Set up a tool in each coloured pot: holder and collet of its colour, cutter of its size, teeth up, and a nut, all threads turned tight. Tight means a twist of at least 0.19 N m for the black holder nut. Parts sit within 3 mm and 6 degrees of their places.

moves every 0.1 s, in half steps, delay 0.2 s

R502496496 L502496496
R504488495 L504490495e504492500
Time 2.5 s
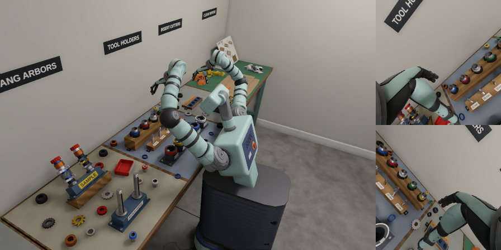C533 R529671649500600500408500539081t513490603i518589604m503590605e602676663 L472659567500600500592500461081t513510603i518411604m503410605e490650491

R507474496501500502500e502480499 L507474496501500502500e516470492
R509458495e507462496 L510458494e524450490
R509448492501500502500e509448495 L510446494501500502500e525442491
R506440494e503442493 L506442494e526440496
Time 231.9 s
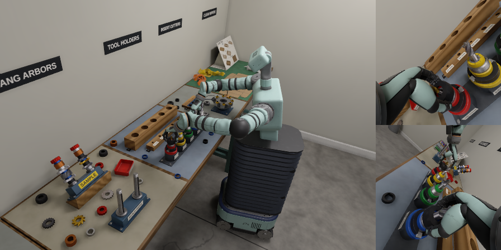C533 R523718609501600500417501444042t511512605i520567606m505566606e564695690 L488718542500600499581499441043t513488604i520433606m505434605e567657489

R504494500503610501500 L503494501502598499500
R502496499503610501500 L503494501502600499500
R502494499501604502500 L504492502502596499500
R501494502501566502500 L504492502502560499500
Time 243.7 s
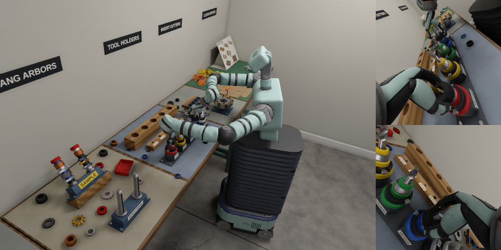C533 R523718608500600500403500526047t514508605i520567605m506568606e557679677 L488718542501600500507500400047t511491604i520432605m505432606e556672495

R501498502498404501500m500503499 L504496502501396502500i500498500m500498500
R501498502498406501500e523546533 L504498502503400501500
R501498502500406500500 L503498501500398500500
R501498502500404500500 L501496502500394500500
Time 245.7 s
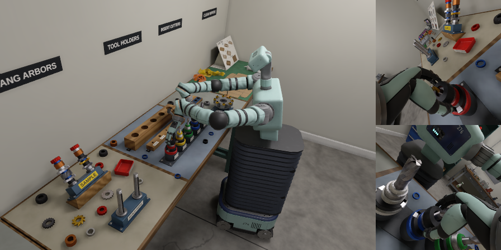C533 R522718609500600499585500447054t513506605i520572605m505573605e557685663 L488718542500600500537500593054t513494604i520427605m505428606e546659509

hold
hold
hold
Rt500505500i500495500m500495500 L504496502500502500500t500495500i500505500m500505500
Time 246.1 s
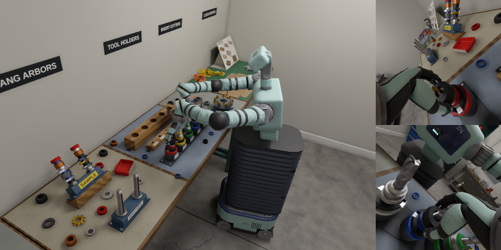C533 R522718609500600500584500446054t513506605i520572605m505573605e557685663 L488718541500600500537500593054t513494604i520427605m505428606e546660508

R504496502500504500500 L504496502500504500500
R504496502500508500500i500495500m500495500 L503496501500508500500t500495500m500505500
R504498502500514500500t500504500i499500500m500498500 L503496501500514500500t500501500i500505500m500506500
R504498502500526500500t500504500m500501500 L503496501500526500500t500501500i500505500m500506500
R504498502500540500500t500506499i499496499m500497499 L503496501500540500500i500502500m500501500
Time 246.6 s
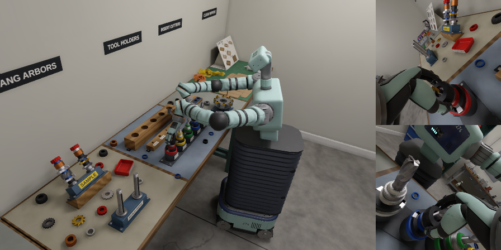C533 R523718609500600500582500443046t513510605i520569605m505569605e557686665 L488718542500600500541500591046t513491605i520432605m505432606e547660507

R504496502500568500500t501514498i500492499m500492498 L504496502500566500500t500491500i499502500m500503499
R504496502500594500500t502520496i500489499m500489498e520550570 L505496504500590500500t501482498i499505499m500506498
R504496502500606500500m500491498 L505494504501600502500t501478496i499510498m500510496
R504496502498608501500t503521496i499489499m499490498 L504494502501602502500t501480497i499511498m500511497
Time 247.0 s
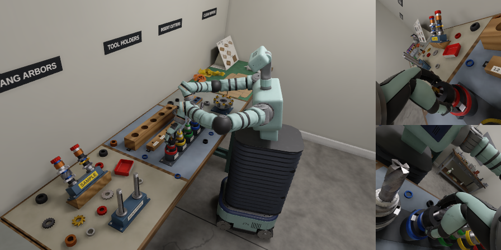C533 R522718609500600501552501414043t512512604i520568605m506567605e560693677 L488718541501600500574499567045t513491605i520433606m505434606e555663498

R504496502498608501500 L504494502500604500500t501480496i499513498m500513496
R504496502498608501500e515506543 L504494502500604500500m500513497
R506496501498608501500m500490498 L503494501502604499500
R506496501500608500500 L504494500503602501500
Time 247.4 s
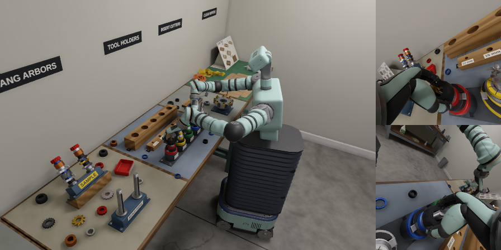C533 R522718609500600501472501404042t512512604i521567605m505567605e564697691 L488718542501600499600499495042t513488604i520433605m505434605e566662488

R503496501500608500500 L503494501503602501500
R504496500500608500500e479464462 L503494501502602499500e470526516
R504496500500608500500 L503494501502602499500
R503496501500608500500 L503494501502604499500
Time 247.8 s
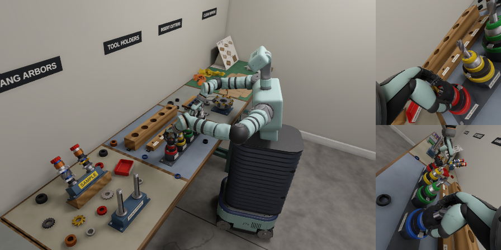C533 R523718609500600500411501455042t512512604i521567605m505566605e562690688 L488719542500600499568499427042t513488604i520433605m505434605e565665489

R503496501502608499500t504521496i498489498 L506494501502604499500
R503494501503600501500 L504494502502596499500
R501494502503562501500 L503492501500560500500
R501494502503524501500
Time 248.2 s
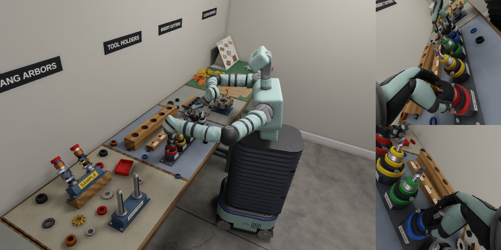C533 R523718609501600499406501534042t511512604i520567605m505566605e557673673 L488719542500600500496500400042t513488604i520433605m505434606e553673499

L506494501
Lt499480497
L504492500500500500500
Rt504516498i499492500m500493499 Lt500485498i499510499m500509498
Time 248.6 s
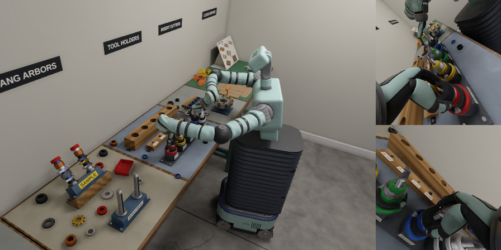C533 R523718609500600500414500551042t512511604i520566605m505566605e556670670 L488718542500600500479500402042t513488604i520433605m505434606e551674501

R503494501500498500500t501506500i500497500m500498500 L503494501500496500500t501495500i500503500m500503500
R503496501500494500500t500499500i500501500m500501500 L503494501500492500500t501500500i500499500m500499500
R503496501502482499500t500499500m500501500 L504494500500482500500t501501500i500499500m500499500
R503496501502468499500t500498500i500502500m500502500 L504496500500468500500t501502500i500498500m500498500
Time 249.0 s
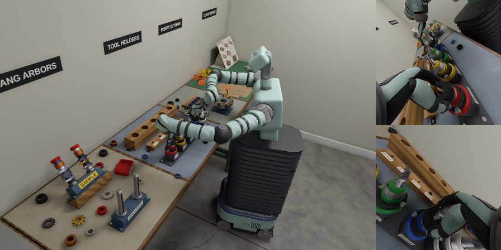C533 R523718609499600500414500550044t512511605i520567606m505566605e557671671 L488718542500600501480501402044t512489605i520433606m505433606e551674500

R503498501499442498500t500498500i500502500m500502500 L504496502499438498500t501502500i500498500m500498500
R503498501499416498500t500495500i500505500m500505500 L504496502497412499500t500505500i500496500m500496500
R502498503500404500500t501497500 L504496502498402501500t500503500m500496499
R503498505498402501500i500502500m501502500 L504496502501400502500
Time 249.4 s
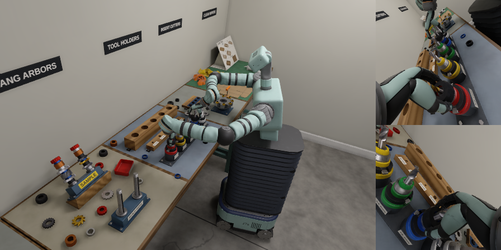C533 R523718608501600500402501518048t512508605i520569605m505569605e558682680 L488718541501600500516499401048t513491605i520430606m505431606e559670492

R502498503498404501500t501500500e527560547 L503496501501398502500i499500500
R501498502498404501500 L504496502501398502500m501500500
R501498502500402500500 L504496502501400502500i500501500
R501496502500402500500 L501496502501400502500
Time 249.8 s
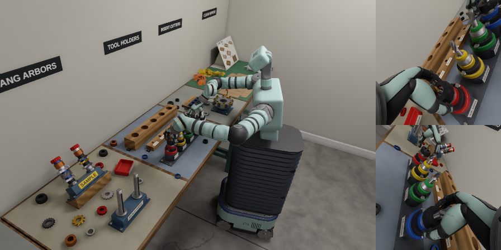C533 R523718609501600500415501447054t513506605i520572605m505572605e564695690 L489718541501600499580499440054t513494605i520427606m505427605e568663487

R503496501498402501500 L501496502501398502500
R503498501498402501500e492510468 L501496502500398500500
R501498502500402500500 L500496500498398501500
R501496502501402502500 L501496502498398501500
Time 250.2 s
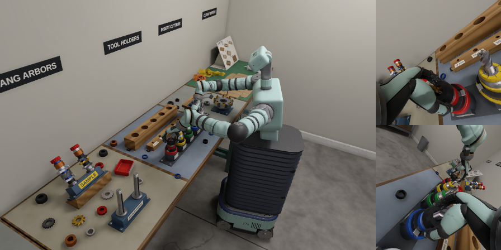C533 R523718609500600500465500406054t513506605i520572605m506572605e564697690 L489718542501600501600499502054t513494605i520428606m506427605e565662489

R503496501498404501500 L501496502497398499500
R504496500500404500500 L503496501497406499500e440486570
R506496501501402502500 L504494502497442499500
R506496501501410502500 L504492502497480499500
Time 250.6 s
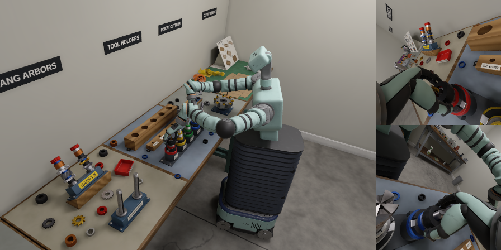C533 R522718609500600500538500407054t513506605i520572605m506572605e560694679 L488718541500600501570499571054t513494605i520428606m506427605e552664500

R504496500500444500500 L504496500
hold
R504496502501498502500
hold
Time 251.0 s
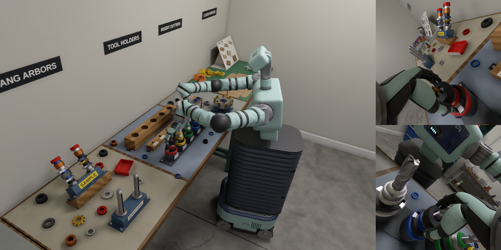C533 R523718608501600499585499447054t513506605i520572605m506572605e557684663 L488718541500600500549500587054t513494605i520428606m506427605e548661505

hold
hold
hold
hold
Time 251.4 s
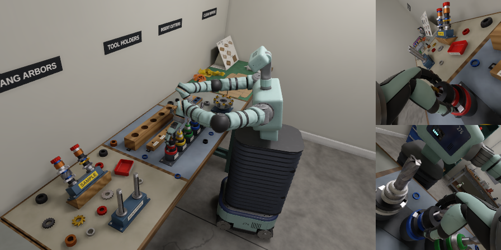C533 R523718609500600500585500447054t513506605i520572605m506572605e557684663 L488718542500600500550500587054t513494605i520428606m506427605e548661506

hold
R504498502500502500500t500502500i500497500m500497500 L502496503500502500500t500498500i500502500m500503500
R504498502500504500500t500505500i500495500m500495500 L504496502500504500500t500496500i500504500m500505500
R504496502500508500500i500495500m500495500 L503496501500508500500i500504500m500505500
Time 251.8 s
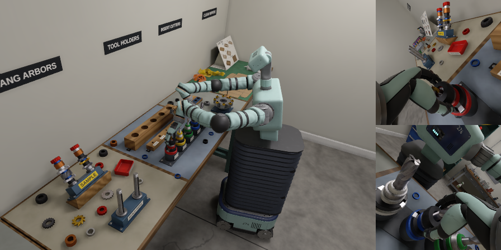C533 R523718608500600500584500446053t513506605i520572605m506571605e557685663 L488718542500600500550500587053t513494605i520428606m506428605e548661505

R503496501500514500500t500504500i500495500m500495500 L503496501500514500500t500496500i500505500m500505500
R503496501500526500500t500499500i500495500m500499500 L503496501500524500500t500501500i500505500m500505500
R504496502500540500500t500503500i500499500m500498500 L503496501500538500500i500505500m500501500
R504498502500568500500t501512499i499495500m500495499e513542555 L504496502500564500500t500493499i499503499m500503499
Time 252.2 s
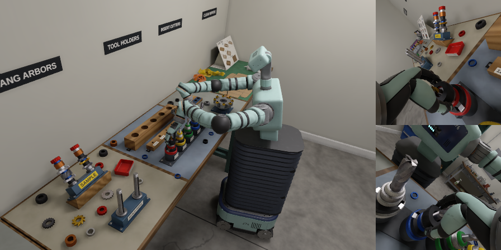C533 R523718608500600500579500439046t512509605i520568605m506567606e557685665 L488718541500600500557500582046t513491605i520433606m505433605e549662504

R502498503500596500500t502520497i499492499m499491498 L503496505501586502500t500485498i499506499m500506498
R502496503498606501500t502521496i499490498m499490497 L503496505501596502500t501478496i499510498m500510497
R504496502498608501500t503522496i499488498m500488497 L504494502500598500500t501480497
R506496501498608501500e521518557 L504494502500598500500t502479496i499513498m500512497
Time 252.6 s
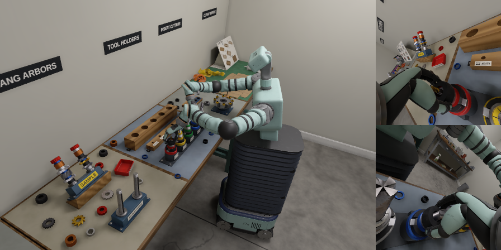C533 R522718608500600501523501403042t511511604i520566605m505566605e561695682 L488719541500600500594500533043t512489604i520433605m505434605e560663493

R506496501498608501500t504521496 L504494502502598499500
R506496501500608500500 L506494501502598499500
R506496501500608500500e495478503 L504494500503598501500
R506496501498606501500 L503494501503596501500
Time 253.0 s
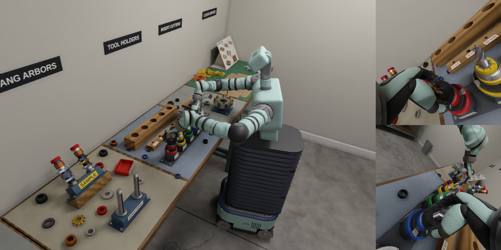C533 R522718608500600501453501412042t511511604i521566605m506566605e564697691 L488719542501600499595499469042t513489604i520433605m505434605e567662488

R507496500498608501500 L503494501500596500500
R506496499500608500500 L504494502500598500500
R504496500502608499500 L506494501502598499500e439538542
R503496498503610501500t505521496i498488498m499488497 L506494501502600499500
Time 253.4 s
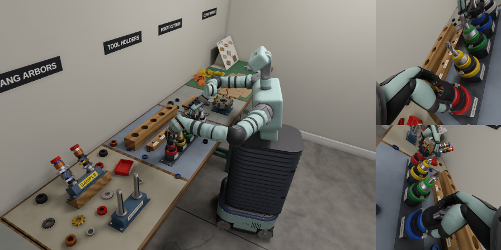C533 R523718609501600499401501484042t511512604i521566605m506566605e560686686 L488719542500600499541500409042t514489604i520433605m505434605e563669490

R503494498503602501500 L504494500500592500500
R504494500501564502500 L504494500500556500500
L504494500500520500500
R504494500503504501500
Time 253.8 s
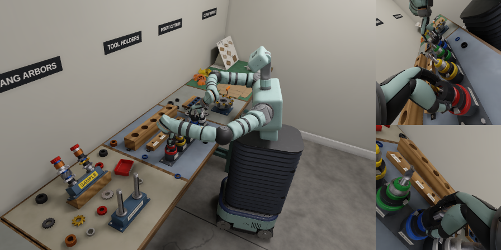C533 R523718609500600499412501547042t511511604i520566605m505565605e556672673 L488719542500600501483501401042t513488604i520433605m505434605e553674498

hold
hold
R504494500500498500500t504516498i499491499m500492498 L504494500497496499500t500485498i499510499m500509498
R504494500500494500500t501506500i500497500m500497500 L504494500497492499500t500495500i500503500m500503500
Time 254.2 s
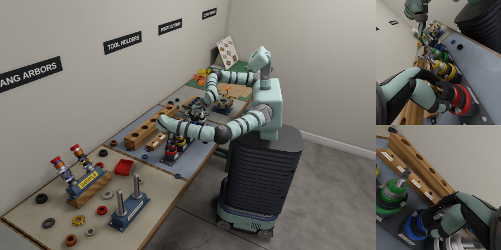C533 R523718609500600500414500551042t512511604i520566605m505565605e556669670 L488719542500600501478501402042t513488604i520433605m505434605e551675500

R503496498500484500500t500499500i500501500m500501500 L504494500500482500500t500501500i500499500m500499500
R503496498500468500500t499499500i500501500m500501500 L504494500500468500500t501501500i500499500m500499500
R504496500500440500500t500498500i500501500m500502500e509572546 L504496500500438500500t501502500i500498500m500498500
R503498501500414500500t500498500i500502500m500501500 L504498502500410500500t501502500i500498500m500498500
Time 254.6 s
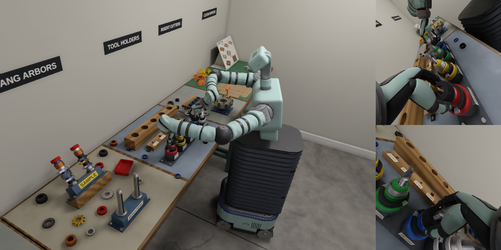C533 R523718608500600500408500539046t512510605i520568605m504568606e557673673 L488718541500600500491500400046t512490604i521432605m505432606e553674498

R504498502500404500500t500495500i500504500m501504500 L504496502500400500500t500504500i499496500m500496500
R503498505501402502500t500497500m501504499 L504496502500398500500i499496500
R500498504501404502500i500502500m501504499 L504496502501398502500t500502500i500498500
R499498503500402500500m501501500 L504496502501398502500
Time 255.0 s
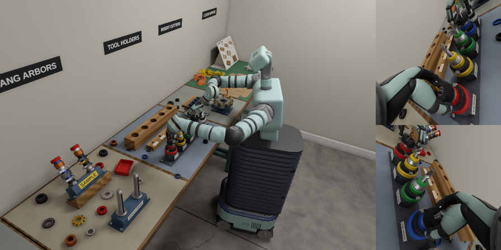C533 R523718608501600500404501472053t512506605i520572606m505572606e561690687 L488718541501600499559499419053t513493604i520428605m505428606e565666489

R501498502500402500500 L504496502500400500500i500501500
R501496502498404501500m500499500e508528502 L501496502501400502500
R501496502497402499500 L501496502499398503500e467500523
R503498501500402500500 L501496502498398501500
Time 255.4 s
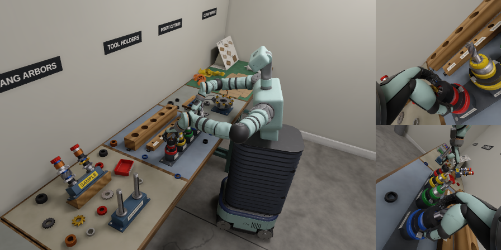C533 R523718608500600501448500415054t512506605i520572605m506573605e565696691 L489718541501600500598499483054t513494604i520428605m505428606e567662488

R503496501500402500500 L501494502498398501500
R503498501500402500500 L503496501500398500500
R503498501498402501500 L503496501498398501500
R503496501498404501500 L504496502497406499500e442490566
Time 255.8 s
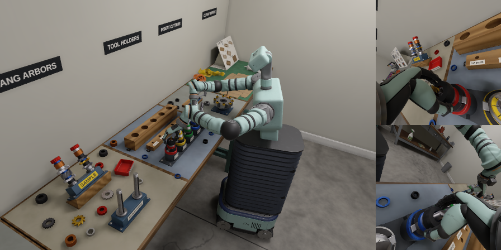C533 R523718608501600500520500402054t512506605i520572605m505572605e561695682 L488718541500600501582499557054t513494604i520428605m505428606e556663497

R504496502501404502500 L502496503497442499500
R506496501501410502500 L504496502497480499500
R504494500501444502500
R504494500501482502500
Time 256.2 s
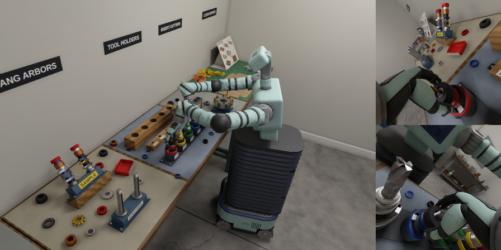C533 R523719609501600499580499440054t512506605i520572605m505572605e557686666 L488718542499600500549501587054t513494604i520428605m505428606e548661505

hold
hold
hold
hold
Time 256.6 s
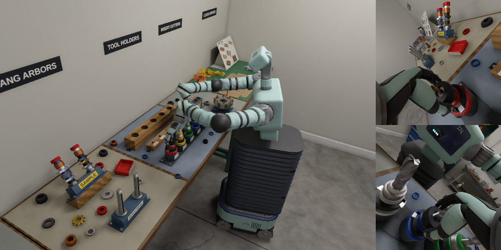C533 R523718608500600500585500447054t512506605i520572605m505572605e557684663 L488718542500600499550501587054t513494604i520428605m505428606e548661506

R503496501500502500500t501505500i500496500m500495500 Lt500495500i500504500m500505500
R504496502500504500500 L503496501500504500500
R504498502500508500500i500496500m500495500 L502496503500508500500t500495500i500504500m500505500
R504498502500514500500t500504500i500495500m500495500 L504496502500514500500t499500500i500505500m500505500
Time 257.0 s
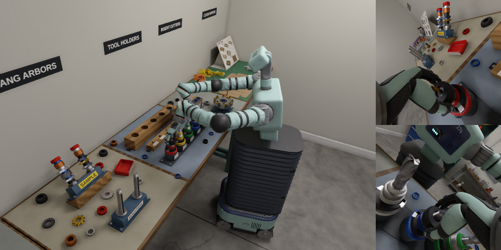C533 R523718608500600500584500446050t512508605i520571606m505570605e557684663 L488718541500600500550500587050t513492604i520430605m505430606e548661506

R504496502500526500500t500499500i500495500m500501500 L503496501500526500500i500505500m500501500
R504496502500540500500t500500499i499500500m500499500 L503496501500540500500t500499500i500500499
R504498502500568500500t501508499i499497499m500496499e513540555 L502496503500564500500t501490500i500502500m500504499
R502498503500594500500t501517498i499493499m500492498 L502496503502586499500t501482498i499507499m500508498
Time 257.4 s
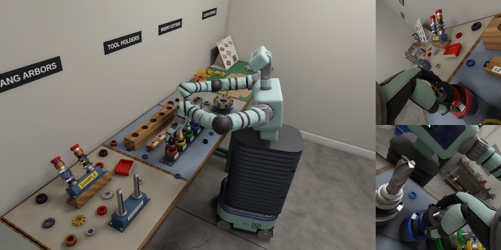C533 R523718608500600500575500433046t512509605i521567606m505568605e557686667 L488718541500600500563500578046t513492605i520433606m505433606e550662503

R502496503498606501500t502521497i499490499m500490498 L504496502503594501500t501479496i499511499m500511497
R504496502498608501500i499490499 L504494500501598502500
R503496501500608500500t503520496i499488498m499488497e521518557 L504496500501598502500t499479496i499512498m500513497
R503496501500608500500 L503496501500598500500t499480496
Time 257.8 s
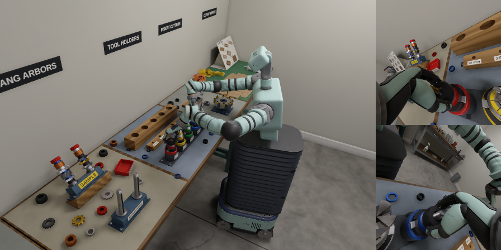C533 R523718608500600501503501400043t512512604i520567605m506567605e563695686 L488719542501600500599499515042t514488605i520433605m505433605e563663491

R504496502498608501500 L502494499500598500500
R504496502498608501500e497480507 L502494499503598501500
R504496502500608500500 L502494499503596501500
R503496501500608500500 L502494499502596499500
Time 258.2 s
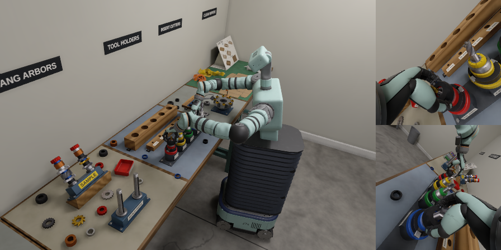C533 R523718609500600501436501423042t512512604i521567605m505567605e564695692 L489719542500600499588499452042t514488605i520434605m505433605e568662488

R504496500500608500500 L502494499502598499500
R503496501501608502500 L503494501502598499500e444534542
R503496501503608501500 L503494501502598499500t497480496m500512497
R503496501503602501500 L501494502500592500500
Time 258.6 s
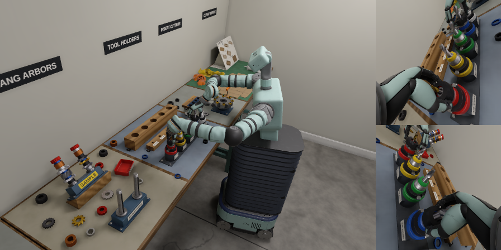C533 R523718608501600499400501505042t512512604i521567605m505566605e559681681 L489719542500600500523500403042t515488605i520434605m505434605e560670492

R504494502503564501500 L501494502500558500500
L501494502500520500500
hold
R503494501500500500500
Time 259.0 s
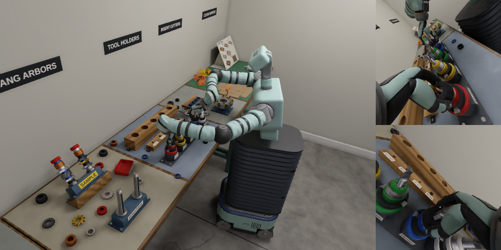C533 R523718608500600500414500551042t513512604i521567605m505566605e557669670 L488719541500600501479501402042t514488605i520434605m505433606e551674500

L504496502500500500500
hold
hold
hold
L503496501500500500500
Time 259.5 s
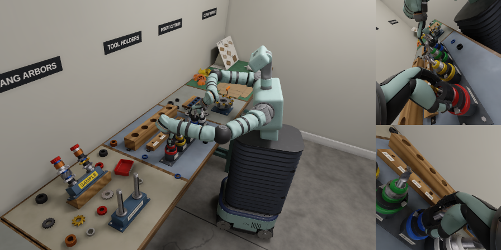C533 R523718608500600500414500551042t513512604i521567605m505566605e557669670 L488719542499600501479500402042t514488605i520434605m505433606e551674500

Rt501520497m501490498
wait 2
Lt497481496i499510499
R503496501501498502500t500509499i499495500m500495499 L501494502499498498500t498491499i500505500m500506499
R504496502500494500500t500500499i500501500m499500500 L501494502499494498500t501500500i499500500m500500501
R502496503500484500500t500499500m500501500 L501494502499482498500t500501500i500499500m500499500
R501496502500470500500t500498500i500501500m500502500 L504494502501468497500t500502500i499499500m500499500
R503498501500442500500t500498500i500502500m500502500 L504496502500440500500t500502500i500498500m500498499
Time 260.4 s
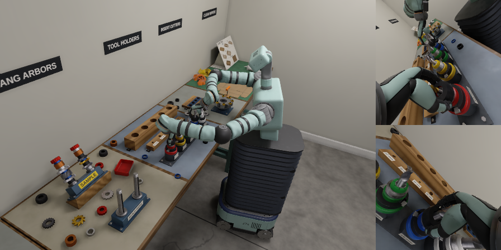C533 R523718608500600500412500548045t513510604i521568605m505567605e557670672 L488719542499600500482500402045t514489605i521432605m506432606e552673499

R506498501500416500500t500497500i500504500m500504500 L503496501500412500500t500503500i500497500m500497500
R504498502498404501500t500496500i500504500m500504500 L503494501500400500500t500504500i500496500m500496500
R504498502498402501500t500498500i500502500m501503500 L504494502500398500500t499503500m500498500
R502498503498402501500 L504496502501398502500t499501500i499499500
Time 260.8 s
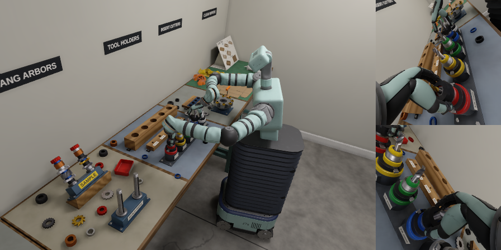C533 R523718608501600501400501509049t513508604i521570605m505570605e558680680 L488719541500600500525500403049t514491605i520430605m506430606e560670492

R502498503500402500500i499500500 L504496502501400502500
R501498502500402500500 L504498502502400499500
R500498500498404501500e508530502 L501498502500400500500
R501498502497404499500 L500496500499398503500e465500524
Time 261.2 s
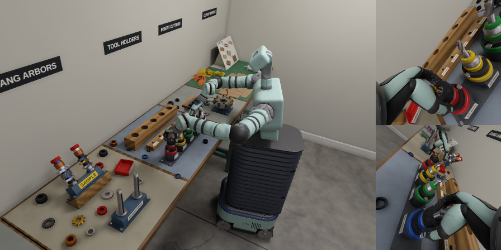C533 R523718609500600501427501432053t513506604i520572605m506572605e564693692 L489719542501600499590499456053t513494605i520428605m506428606e568662488

R503496501500402500500 L500494500499398503500
R503496501500402500500 L501494502498398501500
R503498501500402500500e479490440 L503498501497398499500
R503496501498402501500 L501496502497398499500
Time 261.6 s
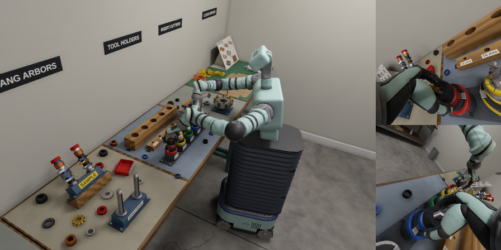C533 R523718609500600500492500400053t513506604i520572605m506572605e563695686 L489718542500600501595500531053t513494605i520428605m506428606e559662494

R503496501500402500500 L501494502498406501500
R503496501501404502500 L503494501497442499500
R504496500499412503500 L506494501497480499500
R507496500501444502500
